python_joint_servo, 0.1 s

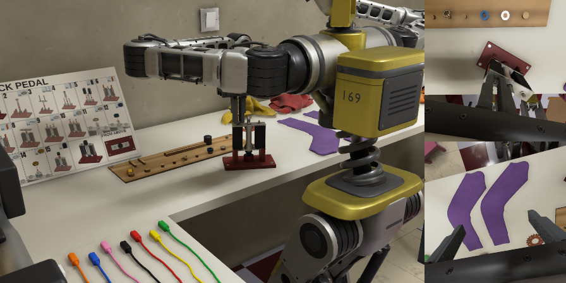R joints 101 78 -78 131 -73 105 -124, 300 -291 1052, 0 0 -100, 0 100 0, 110. L joints 93 33 -90 125 93 -90 -102, 321 81 964, 0 0 -100, -24 -97 0, 9. Torso joints 408. Base. Camera -619 805 1347, 78 -52 -36, -57 -82 -3
right.servo_j([1.758, 1.363, -1.362, 2.295, -1.275, 1.834, -2.166])
right.gripper.move(0.110)
left.servo_j([1.618, 0.582, -1.576, 2.180, 1.618, -1.568, -1.787])
left.gripper.move(0.009)
torso.move(0.408)
base.move(0.000, 0.000, 0.000)

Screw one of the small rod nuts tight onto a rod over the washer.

right.servo_j([1.758, 1.362, -1.362, 2.294, -1.274, 1.834, -2.165])
left.servo_j([1.619, 0.581, -1.576, 2.181, 1.617, -1.569, -2.300])
left.gripper.move(0.000)
